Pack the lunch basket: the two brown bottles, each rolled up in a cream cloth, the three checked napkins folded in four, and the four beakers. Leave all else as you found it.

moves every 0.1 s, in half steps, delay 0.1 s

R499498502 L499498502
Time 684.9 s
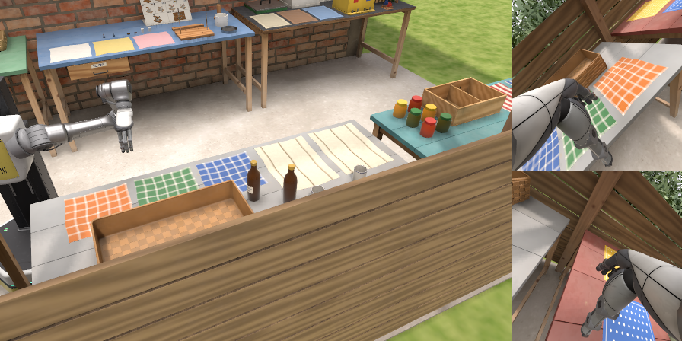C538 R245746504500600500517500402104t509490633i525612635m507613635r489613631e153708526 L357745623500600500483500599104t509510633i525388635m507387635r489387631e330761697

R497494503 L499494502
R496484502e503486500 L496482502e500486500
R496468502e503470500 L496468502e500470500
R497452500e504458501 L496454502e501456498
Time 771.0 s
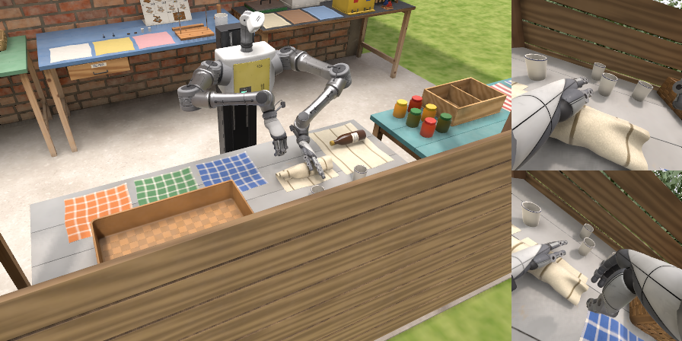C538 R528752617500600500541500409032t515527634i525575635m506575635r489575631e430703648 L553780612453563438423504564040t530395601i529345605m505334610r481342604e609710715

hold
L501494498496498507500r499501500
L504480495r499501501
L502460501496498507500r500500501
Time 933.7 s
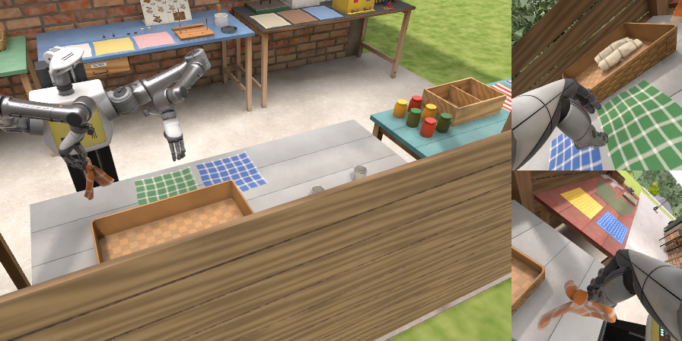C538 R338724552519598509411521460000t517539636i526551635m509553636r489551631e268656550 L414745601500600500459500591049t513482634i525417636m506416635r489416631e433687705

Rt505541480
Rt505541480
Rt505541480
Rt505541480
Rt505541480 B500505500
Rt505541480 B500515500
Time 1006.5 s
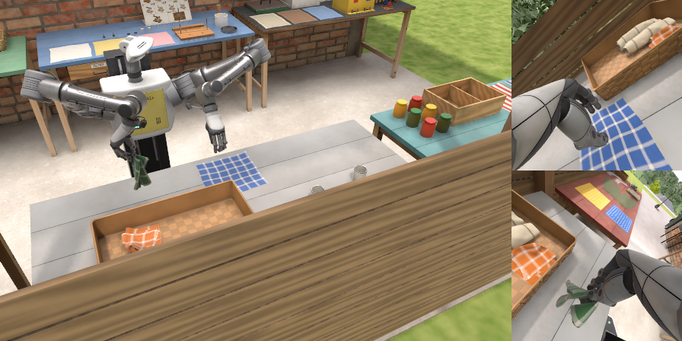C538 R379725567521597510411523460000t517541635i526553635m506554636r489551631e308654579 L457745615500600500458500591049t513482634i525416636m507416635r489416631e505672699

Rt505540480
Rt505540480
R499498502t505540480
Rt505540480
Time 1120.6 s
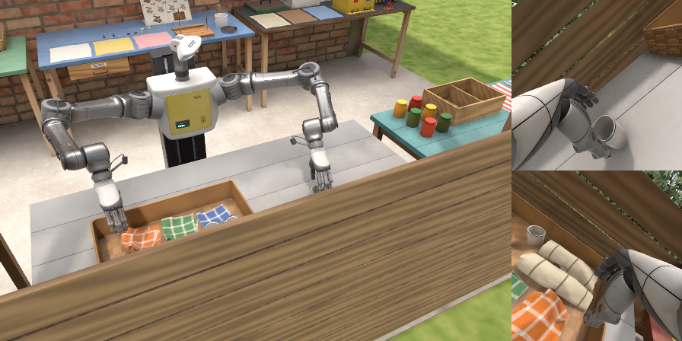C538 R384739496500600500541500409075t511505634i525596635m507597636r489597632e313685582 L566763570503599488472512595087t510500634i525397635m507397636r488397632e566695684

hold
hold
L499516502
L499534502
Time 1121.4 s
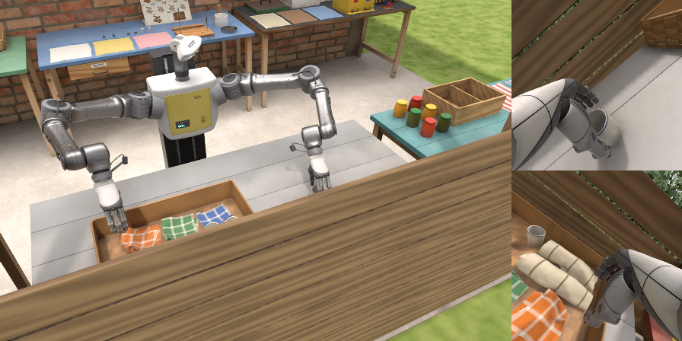C538 R384739496500600500541500409075t511505634i525596635m507597636r489597632e313685582 L566774570503599488472512595087t510500634i525397635m507397636r488397632e567699682

L499524502
hold
L499498502
hold
Lt500499500i499503500m500501500r500501500
Lt501496500i499506500m500504500r500504500
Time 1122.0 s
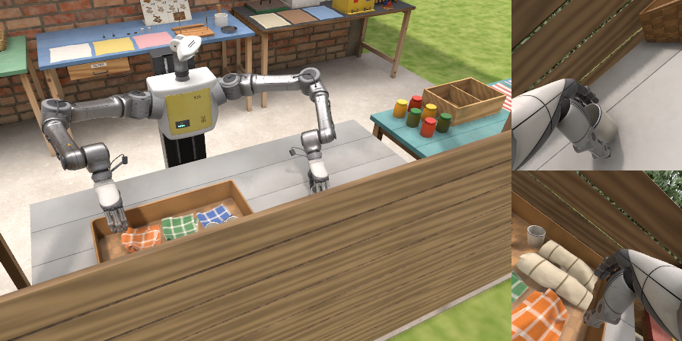C538 R384739496500600500541500409075t511505634i525596635m507597636r489597632e313685582 L566777570503599488472512595086t510500634i525398635m507397636r488397632e567701682

Li500506500
Lt501496500i500506500m500504500r500505500
Lt501496500i500506500m500505500r500505500
Lt501496500i500506500r500505500
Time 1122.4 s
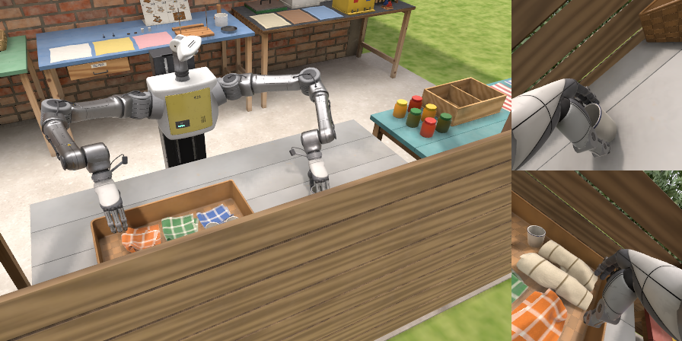C538 R384739496500600500541500409075t511505634i525596635m507597636r489597632e313685582 L566777570503599488472512595074t511495634i525406635m507403636r489403631e567701682

Lt501496500i500506500m500505499r500505500
Lt501496500i500505500m500505499r500505500
Lt501496500i500505500m500505500r500505500
Lt501496500i500505500m500505500r500505500
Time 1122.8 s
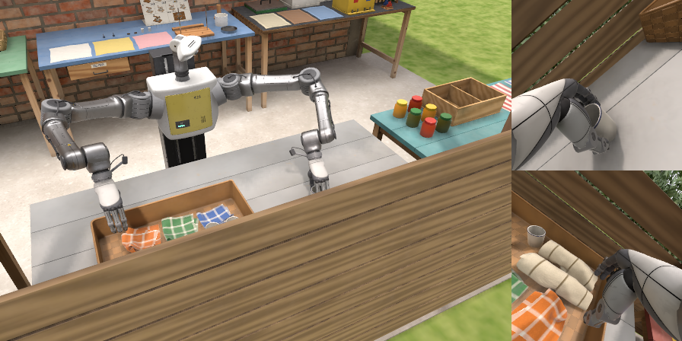C538 R384739496500600500541500409075t511505634i525596635m507597636r489597632e313685582 L566777570503599488472512595063t512490634i525413635m507409635r489410631e567701682

Lt501496500i500505500m500505500r500505500
Lt501496500i500505500m500505500r500505500
Lt501496500i500505500m500505500r500505500
Lt501496500i500505500m500505500r500505500
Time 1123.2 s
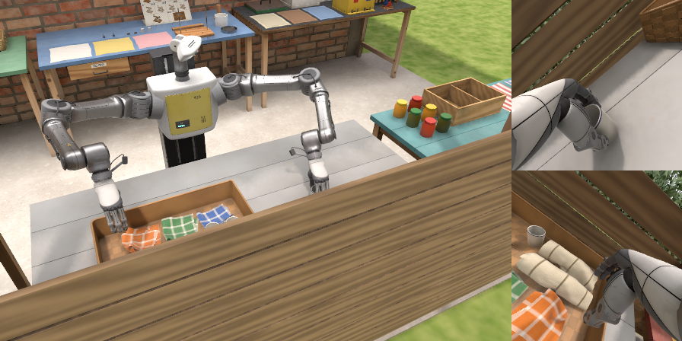C538 R384739496500600500541500409075t511505634i525596635m507597636r489597632e313685582 L566777570503599488472512595053t513486634i525419635m507415635r489416632e567701682

Lt500498500i500501500m499500500r500506500
Lt500493500i500501500m500500499
Lt501489499i500503499m500501499
Lt501488499i499505499m500503500
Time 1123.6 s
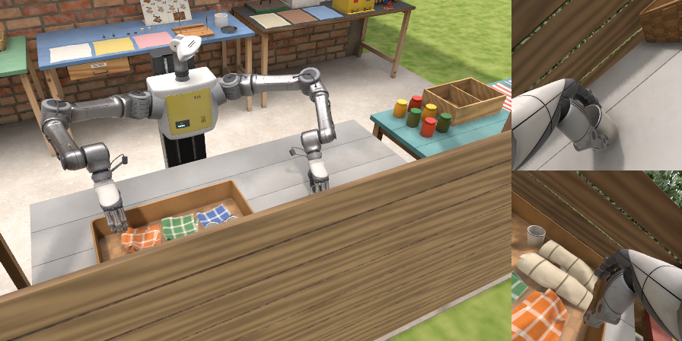C538 R384739496500600500541500409075t511505634i525596635m507597636r489597632e313685582 L566777570503599488472512595051t513484634i525420635m506415635r489420632e567701682

Lt501488499i499507499m500505500r500503499
Lt500488498m500506499
Lt500488498
Lt500488498m500505499r500502500
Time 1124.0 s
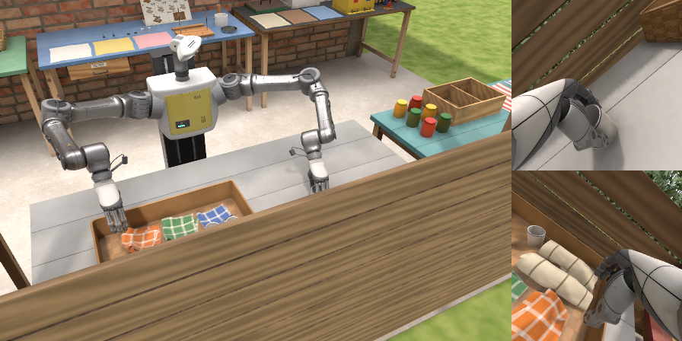C538 R384739496500600500541500409075t511505634i525596635m507597636r489597632e313685582 L566777570503599488472512595050t513484634i525421635m506416635r488421631e567701682

Lt500487498
L497494503t500487499
L497478503t500488499
L497458500t500488499
L496434499t500487498
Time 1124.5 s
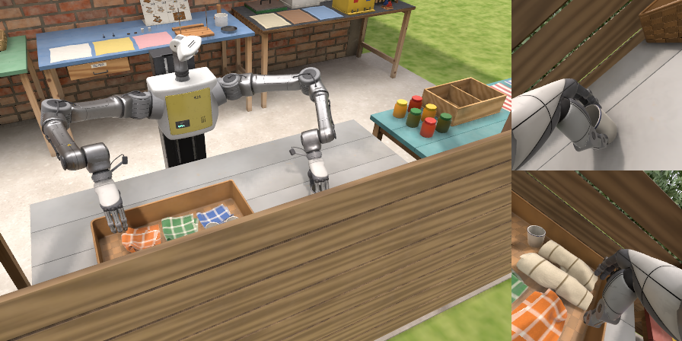C538 R384739496500600500541500409075t511505634i525596635m507597636r489597632e313685582 L566775570503599488472512595050t513484634i525421635m506416635r488421632e567699682

L493420496t500487498e493468499
L483414489t500487498
L471420478t500488498
L456432468500502500500t500488498
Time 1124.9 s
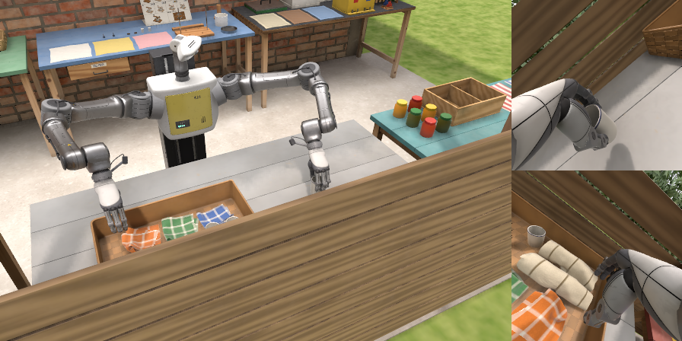C538 R384739496500600500541500409075t511505634i525596635m507597636r489597632e313685582 L563759568503599488472512595050t513484634i525421635m506416635r488421632e565693682

L447442460500504500500t500487499
L441452455500506500500t500487499
L438458453500506500500t499487499
L435470453500506500500t499487498
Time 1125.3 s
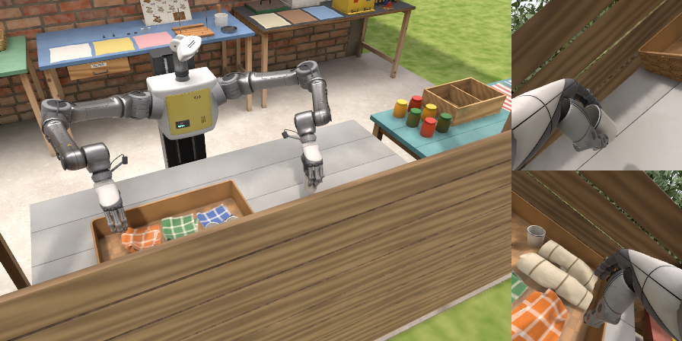C538 R384739496500600500541500409075t511505634i525596635m507597636r489597632e313685582 L553748559503599488475512596050t513484634i525421635m506416635r488421632e561689673

L432478450498508499500t499487498
L432486448498508499500t499487498e470494436
L433492446498508499500t499488498e467496433
L433496446500508500500t499488498r501503499e466502432
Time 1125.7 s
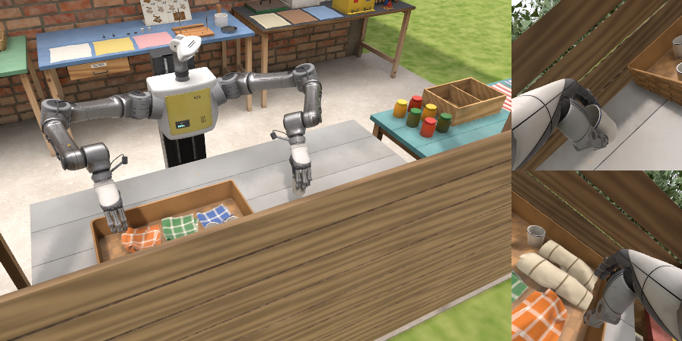C538 R384739496500600500541500409075t511505634i525596635m507597636r489597632e313685582 L539744548503599488480512597050t513484634i525421635m506416635r488421632e556687661

L433496446500508500500t499487498e463506432
L433496446499508502500t499487499
L434498445497508500500t499487499r500502500
L436498446498508499500t499487499
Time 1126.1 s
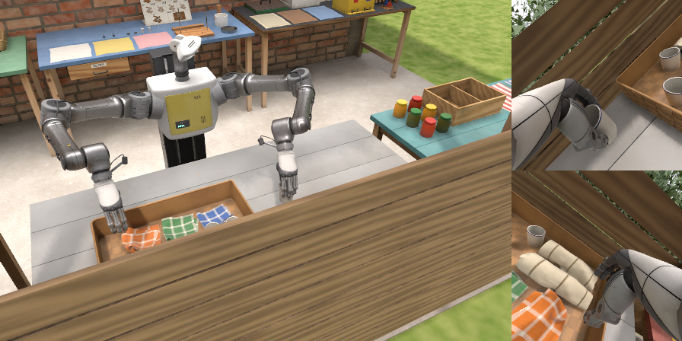C538 R384739496500600500541500409075t511505634i525596635m507597636r489597632e313685582 L525744536501599488486512598050t513485634i525421635m506416635r489421631e548688648

L436498446498508499500t499487498
L436498446499508502500t499487498
L434498445499510502500t499487498
L437496444498510499500t499487498
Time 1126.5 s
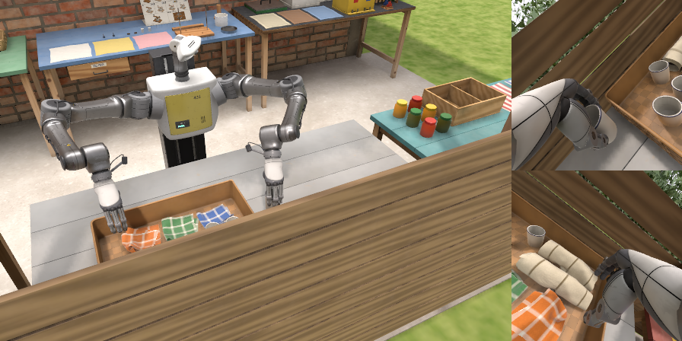C538 R384739496500600500541500409075t511505634i525596635m507597636r489597632e313685582 L511744524501599488492512599050t513485634i525421635m506416635r489421632e538691635

L438498443498508499500t499487498
L438506443497508500500t498487498
L443518444497508500500t498487498
L453538453497506500500t498487498
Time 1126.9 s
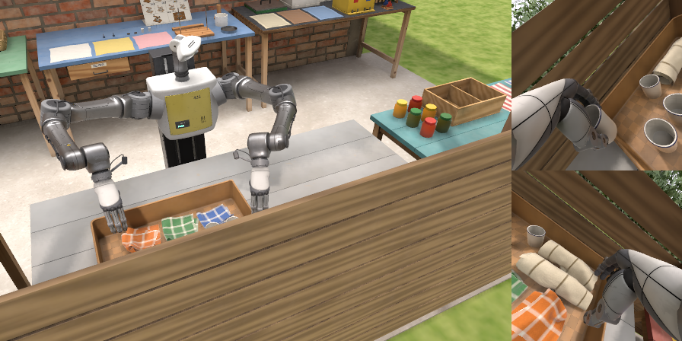C538 R384739496500600500541500409075t511505634i525596635m507597636r489597632e313685582 L498745512500599489498511599050t513485634i525421635m506416635r489421632e526696624

L464554465497504500500t498487498
L481572482t498487498
L494578495t498487498
L500566503t498487498
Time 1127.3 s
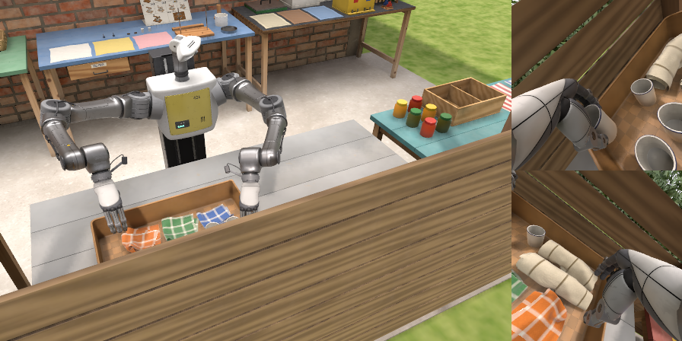C538 R384739496500600500541500409075t511505634i525596635m507597636r489597632e313685582 L492758505500599488501512599050t513485634i525421635m506416635r489421632e520706619

L499544504t498487498m501504499
L500522506t498487499
Lt498487499
L502498504t498487499
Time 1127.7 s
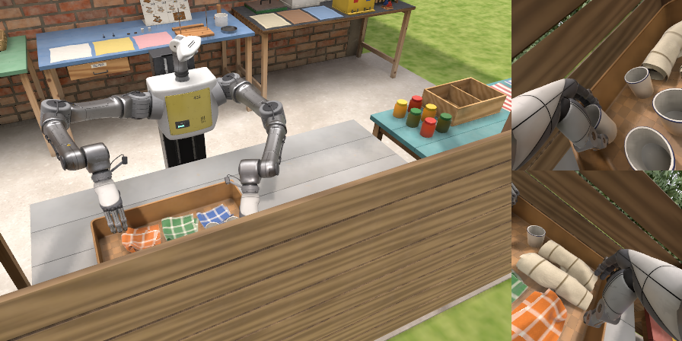C538 R384739496500600500541500409075t511505634i525596635m507597636r489597632e313685582 L492766505500599488501512599050t513485634i525421635m507416635r489421632e520709618

Lt498487498
Lt498487498
L500496503t498487498
L500504503t498487498
L500518503t498487498
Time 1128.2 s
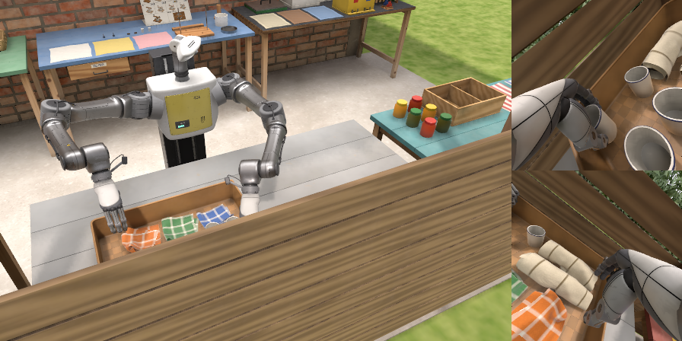C538 R384739496500600500541500409075t511505634i525596635m507597636r489597632e313685582 L492766505500599487501513599050t513485634i525421635m507416635r489421632e520709618

L499530504t498487498
L499532504501502498500t498487498
L499524504t498487498
L499510504500500500500t498487498
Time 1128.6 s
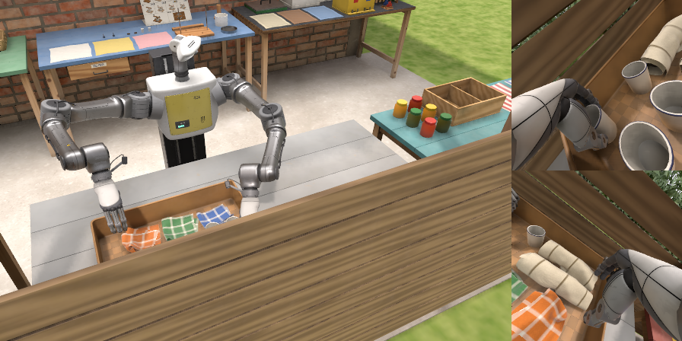C538 R384739496500600500541500409075t511505634i525596635m507597636r489597632e313685582 L492773505500599488502512599050t513484634i525421635m507416635r489421632e520713618

L502500504t498487498
Lt498487498
Lt498487498
Lt498487498
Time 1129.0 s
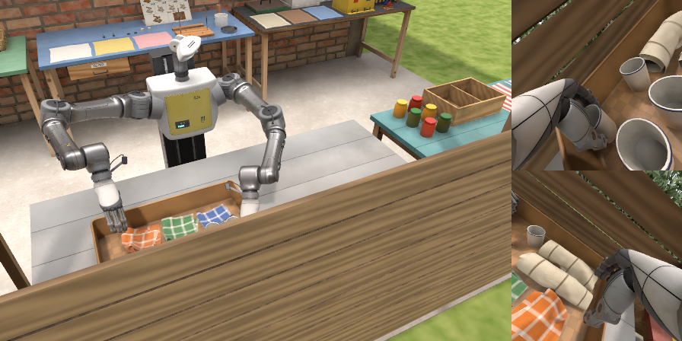C538 R384739496500600500541500409075t511505634i525596635m507597636r489597632e313685582 L492773505500599488501512599050t513484634i525421635m507416635r489421632e520713618

Lt498487499
L500496506t498487499
Lt498487498
Lt498487498
Lt498487498
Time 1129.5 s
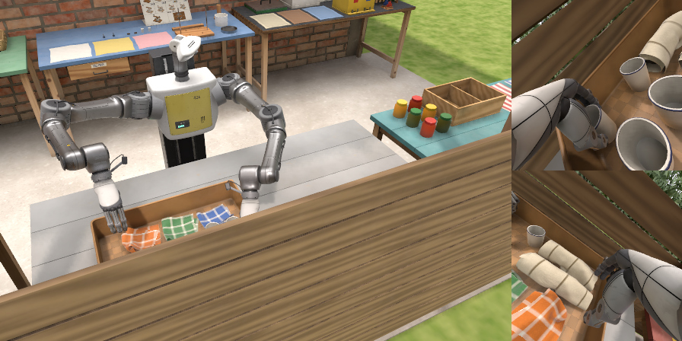C538 R384739496500600500541500409075t511505634i525596635m507597636r489597632e313685582 L492773505500599488501512599050t513484634i525421635m507416635r489421632e520713618

Lt498487498
Lt498487498
L502502504t498487498
L500506503t498487498
L500508503t498487498
L500506503t498487498
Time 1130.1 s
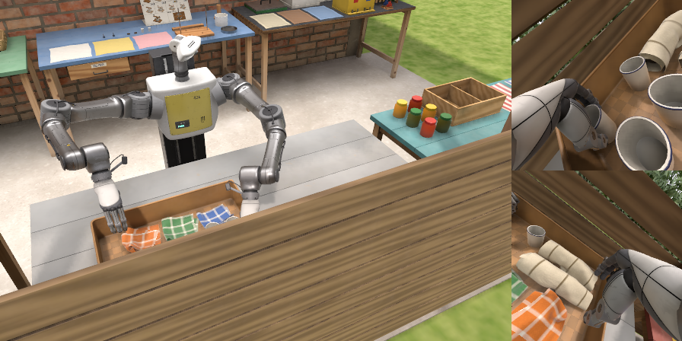C538 R384739496500600500541500409075t511505634i525596635m507597636r489597632e313685582 L492774505500599488501512599050t513484634i525421635m507416635r489421632e520713618

L502506504t497487498
L500506506t497487499m499504500
L499508504t497487499
L500498503t497488498
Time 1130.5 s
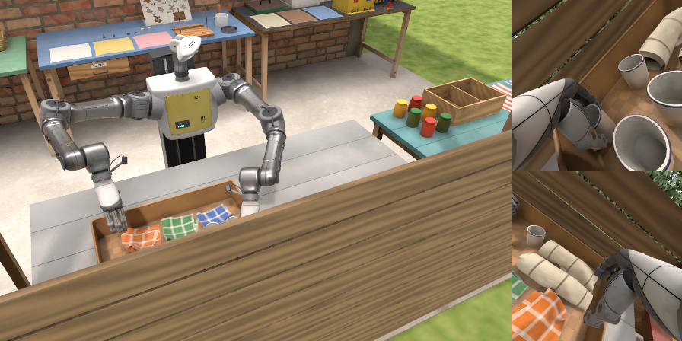C538 R384739496500600500541500409075t511505634i525596635m507597636r489597632e313685582 L492776505500599488501512599049t513484634i525421635m507416635r489421632e520714618

Lt497488498
Lt497488498i500505499
Lt497488499
Lt497488499
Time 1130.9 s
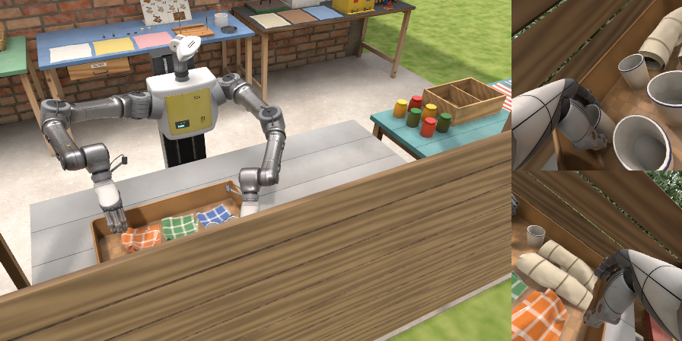C538 R384739496500600500541500409075t511505634i525596635m507597636r489597632e313685582 L492776505500599488501512599049t513484634i525422635m506416636r488421632e520714618

Lt497488499
Lt497488499
Lt499494500i500502500m500502500r500501500
Lt500500499i500499500m500499500r500499500
Lt500501500
Li500499500m500499500r500499500
Lt500501500i500499500m500499500r500499500
Lt500501500i500498500m500498500r500498500
Lt499505500i500494500m500495500r500494500
Lt499507500i500488500m500492500r500488500
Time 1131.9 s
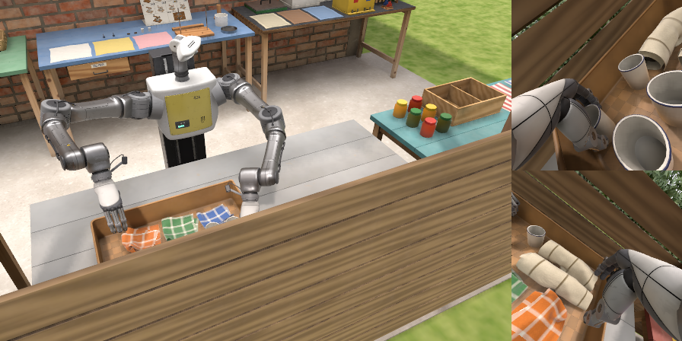C538 R384739496500600500541500409075t511505634i525596635m507597636r489597632e313685582 L492776505500599488501512599056t512488634i525418635m506412636r488417632e520714618

Lt499508500i500486500m500491500r500486500
Lt499505500
Lt500501500i499496500
hold
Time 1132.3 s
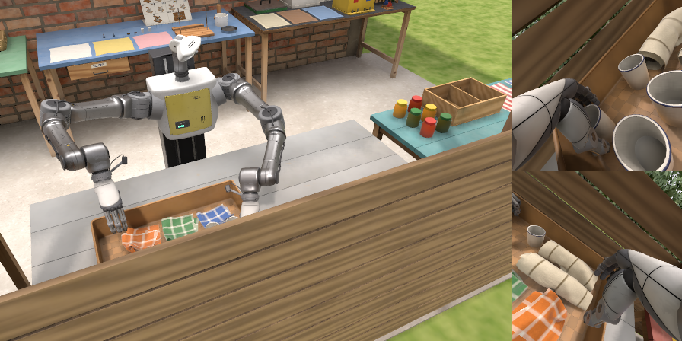C538 R384739496500600500541500409075t511505634i525596635m507597636r489597632e313685582 L492776505500599488501512599074t511494634i525404635m506404636r488403632e520714618

hold
L500494506
L500478506
L500458506
L499434507
L499418507
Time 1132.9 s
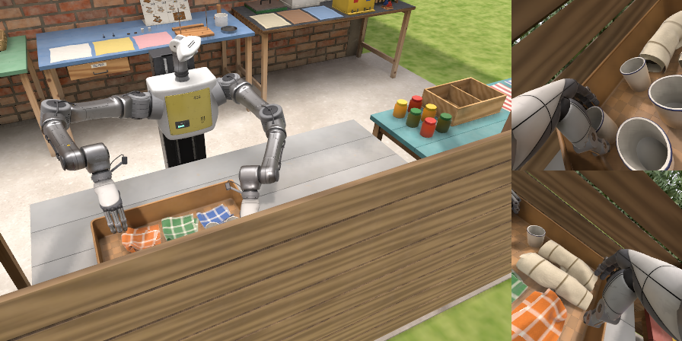C538 R384739496500600500541500409075t511505634i525596635m507597636r489597632e313685582 L492771505500599488501512599074t511494634i525404635m506404636r488403632e521710618

L502410507
L502412510
L504422529502498501500
L506430549504496501500
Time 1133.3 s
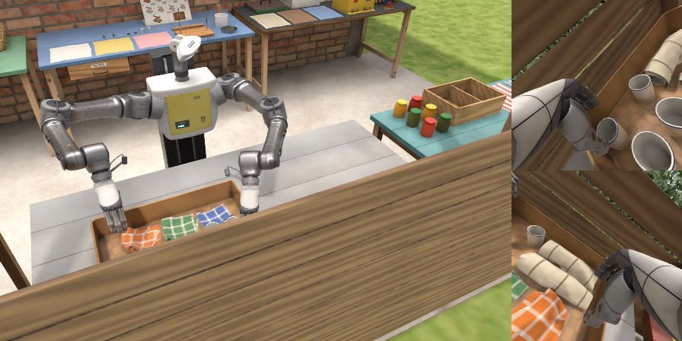C538 R384739496500600500541500409075t511505634i525596635m507597636r489597632e313685582 L492753507500599488501512599074t511494634i525404635m506404636r488403632e522700621

L511442567504496501500
L512456578507494501500
L516470584507494501500
L517478585507494501500
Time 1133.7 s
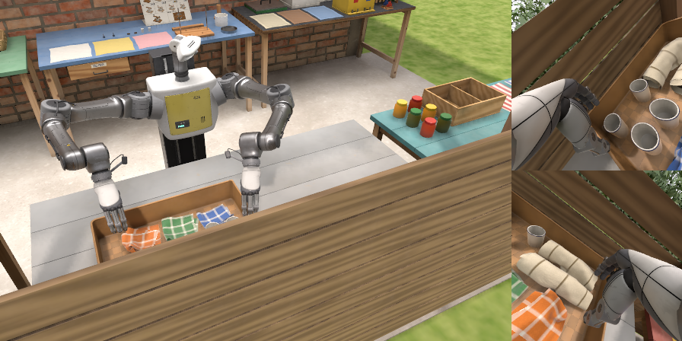C538 R384739496500600500541500409075t511505634i525596635m507597636r489597632e313685582 L494743520500600491497509600074t511494634i525404635m506404636r488403632e532689630

L520484588507494501500
L521486586507494501500
L523490587507494501500
L523492587506494500500
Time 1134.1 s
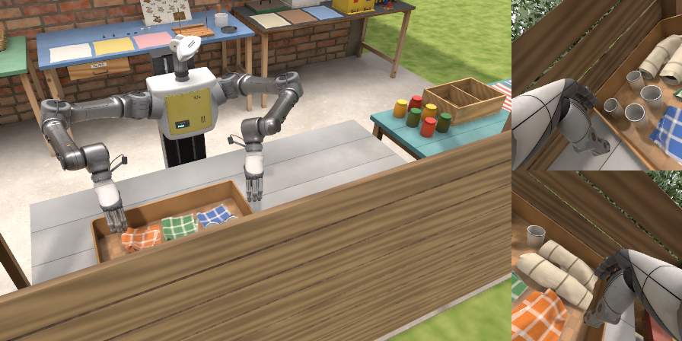C538 R384739496500600500541500409075t511505634i525596635m507597636r489597632e313685582 L498739537500600494493506600074t511494634i525404635m506404636r488403632e541683642

L526492587506494500500e535476558
L527492586506494500500e533478560
L529496587506494502500e535486561
L530498585506494502500
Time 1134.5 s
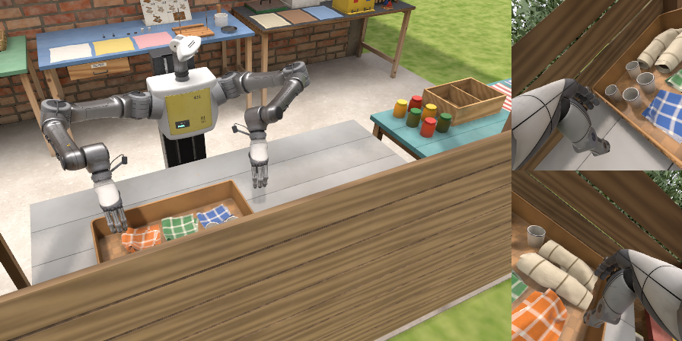C538 R384739496500600500541500409075t511505634i525596635m507597636r489597632e313685582 L503738555501600497489503599074t511494634i525404635m506404636r488403632e549678656

L531498587504494501500
L530498583
L524498568503496500500
L518500547
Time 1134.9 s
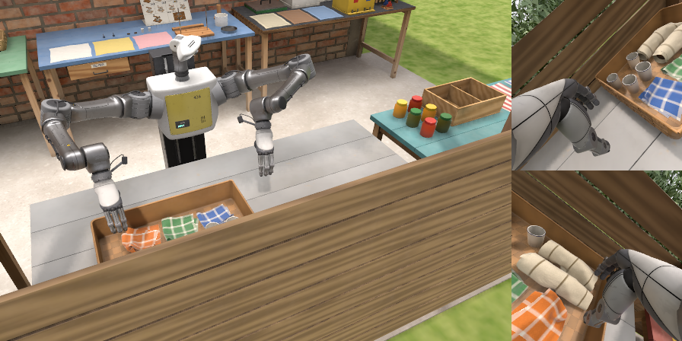C538 R384739496500600500541500409075t511505634i525596635m507597636r489597632e313685582 L509737571500600498485502599074t511494634i525404635m506404636r488403632e555677670

L509502526
hold
hold
hold
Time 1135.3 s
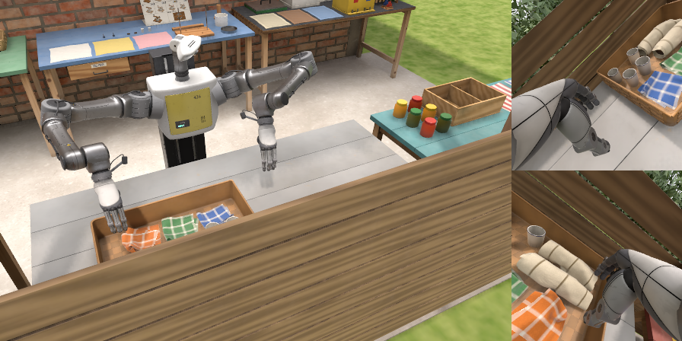C538 R384739496500600500541500409075t511505634i525596635m507597636r489597632e313685582 L510738576500600499484501599074t511494634i525404635m506404636r488403632e556677672

L500498503
hold
Rt500501501i501494500m500495499r500494500
Ri502497501m501498501r499495500
Rt500500501i502494500m501494499r498494500
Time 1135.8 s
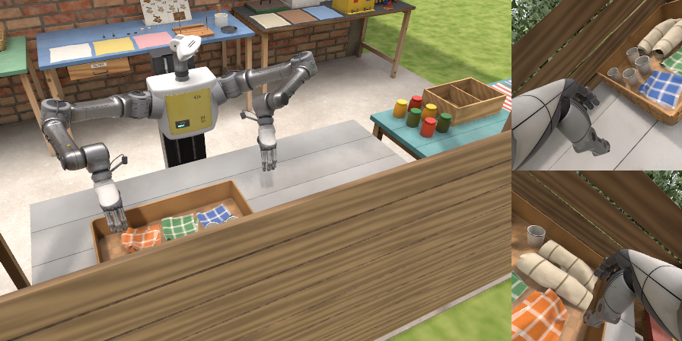C538 R384739496500600500541500409072t511505634i526592636m507594635r488593632e313685582 L510737576500600500484500599074t511494634i525404635m506404636r488403632e556677672

Rt499497500i502494500m499494499r498494500
Rt499496500m498494499r498494500
Rt499496500i501494500m498495499r498494500
Rt499496500i500494500m499495499r499494499
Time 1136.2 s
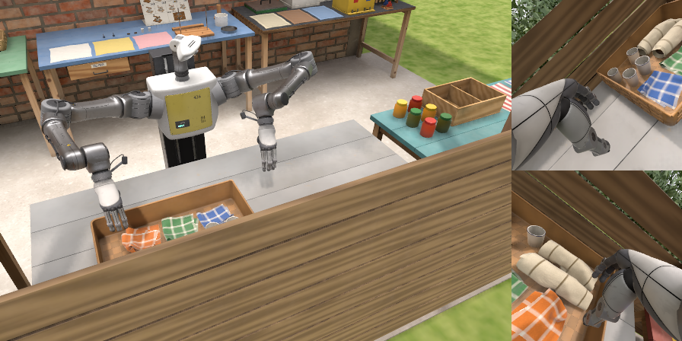C538 R384739496500600500541500409069t510501635i528586636m506587634r486586632e313685582 L510738576500600500484500599074t511494634i525404635m506404636r488403632e556677672

Rt499496500i500494500m500495499r499494499
Rt499495500i499495500m500495499r499495499
Rt499495499i499495499m500495498r500495499
Ri499495499m500495498r500495499
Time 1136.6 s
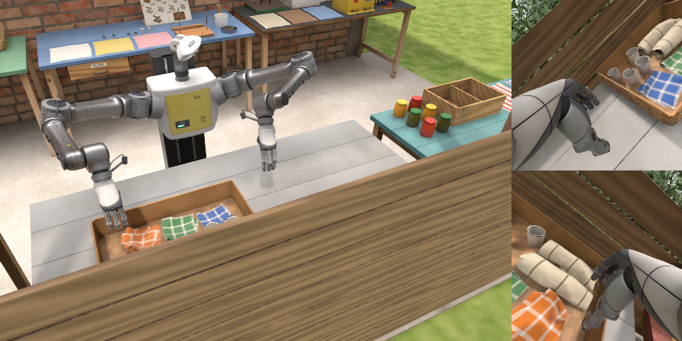C538 R384739496500600500541500409068t509495634i527579635m505580633r485579630e313685582 L510738576500600500484500599074t511494634i525404635m506404636r488403632e556677672

Ri499495499m500495498r501495499
Ri499495499m500495498r500495499
R499504504i499495499m500495498r501495499
R499514507498500499500i499495499m500495498r501495498
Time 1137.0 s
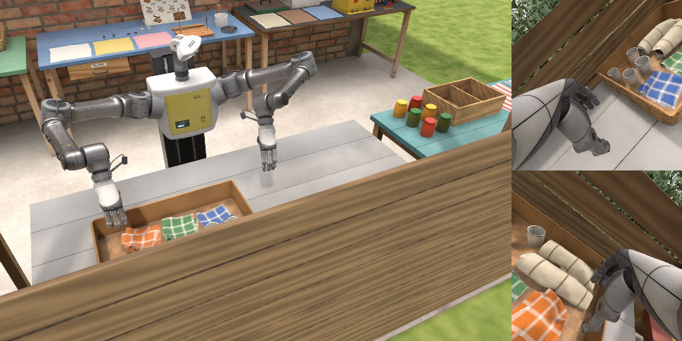C538 R384739496500600500541500409063t509494634i526572634m505574630r485572629e313685582 L510738576500600500484500599074t511494634i525404635m506404636r488403632e556677672

R495526512i499495499m500495498r501495498
R494538516496500499500i500495498m500495498r500495498
R493546518496500499500i500495498m500495498r500495498
R494548516496500499500i499495498m500495498r500495498
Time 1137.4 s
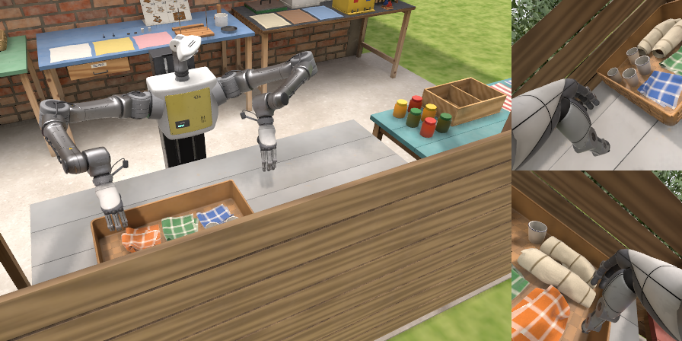C538 R383747499501600498541498409057t509494634i525566632m505567627r486566626e310687584 L510738576500600500484500599074t511494634i525404635m506404636r488403632e556677672

R494548516497500497500i499495498m500495498r501495498
R494548516497500497500i499495498m500495497r501495498
R493548518496500499500i499495498m500496497r501495498
R493548518496500499500i499495498m500496497r500495498
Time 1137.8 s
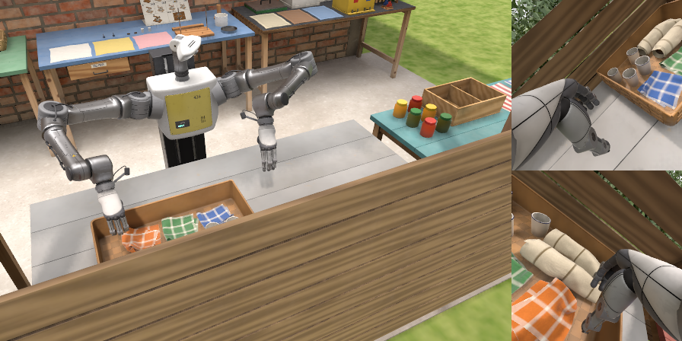C538 R382757501502600495541495409050t509494634i524559629m505561624r487559624e308690585 L510738575500600500484500599074t511494634i525404635m506404636r488403632e556677672

R493546518496500499500i500495498m500496497r500495498
R494546516497500497500i500495497m500496497r501496497
R497540516497500497500i499495497m500496497r501496497
R497532513i499495497m500496497r501496497
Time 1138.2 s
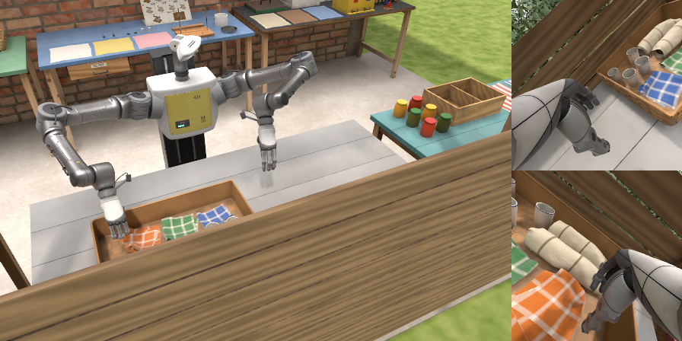C538 R381767504504600493541492409045t509494634i523553626m505556620r488554620e306693586 L510738576500600500484500599074t511494634i525404635m506404636r488403632e556677672

R498518509i499496497m500496497r500496497
Ri500496497m500496497r500496497
Ri499496497m500496497r500496497
Ri499496497m500496497r501496497
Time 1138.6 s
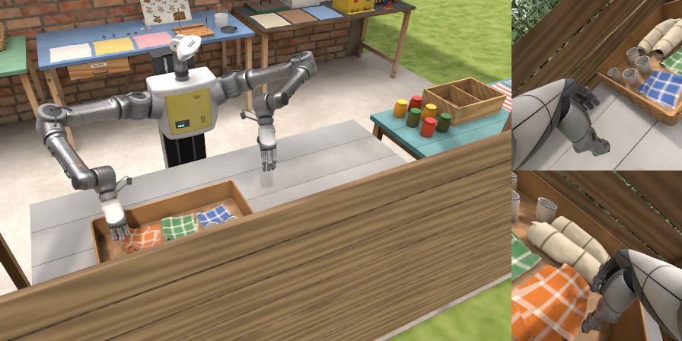C538 R380770505504600493541492409039t509494634i522548622m505551616r488549617e305693586 L510738576500600500484500599074t511494634i525404635m506404636r488403632e556677672

Ri499496497m500496497r501496497
R500500503i500496497m500497497r500496497
R500504503t500501501i501496497m500497497r500496497
R500510503i501496497m500497497r499496497e508498494
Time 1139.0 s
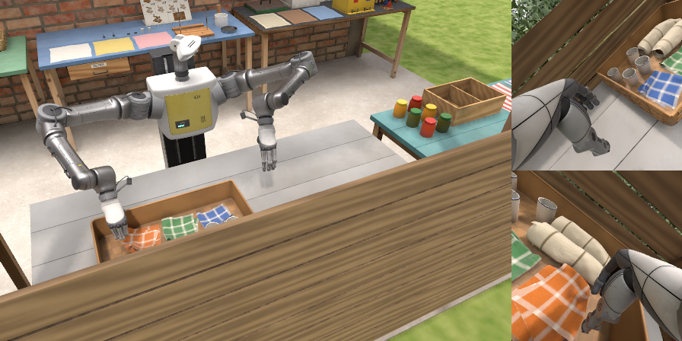C538 R380770505504600493541492409035t509494634i522542618m505547613r488543613e305693586 L510738576500600500484500599074t511494634i525404635m506404636r488403632e556677672

R500510503499500502500t500499500i500496497m500497497r500497497
R500510503i501496496m500497496r500497497
R500510503i500496496m500497496r500497496
R500510503i500496496m500497496r500497496
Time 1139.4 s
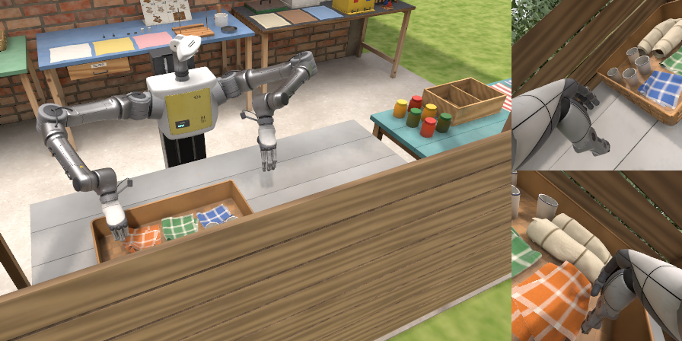C538 R380773505503600492541492409031t509493634i523537614m505543608r488539609e306693585 L510738576500600500484500599074t511494634i525404635m506404636r488403632e556677672

R500508503i500497497m500497497r500497496
R500510503i500498497m500497496r500497496
R500510503t500501500m500497496r500497496
R502510501t500498499i500499498m500497496r501497496
